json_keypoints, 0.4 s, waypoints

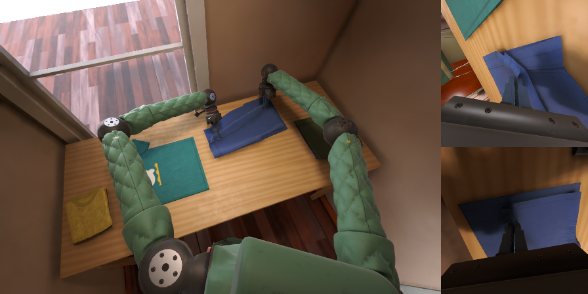R 991 -26 44, -20 -11 -97, -82 -53 23, 5. L 733 236 36, -62 -33 -71, 78 -15 -61, 4. Base. Camera 138 126 1001, 47 7 -88, 15 -99 0
{"right": {"points": [1015.8, -13.2, 160.3, 1001.4, -19.6, 40.7, 981.2, -32.7, 46.4]}, "left": {"points": [807.5, 275.0, 121.6, 742.3, 233.7, 28.9, 723.3, 237.4, 43.8]}, "base": [0.0, 0.0, 0.000]}

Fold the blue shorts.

{"right": {"points": [1016.2, -12.7, 159.7, 1005.8, -16.6, 39.0, 977.4, -35.0, 47.0]}, "left": {"points": [807.6, 274.7, 121.1, 746.5, 232.7, 25.1, 719.0, 238.1, 46.7]}, "base": [0.1, 0.1, 0.000]}
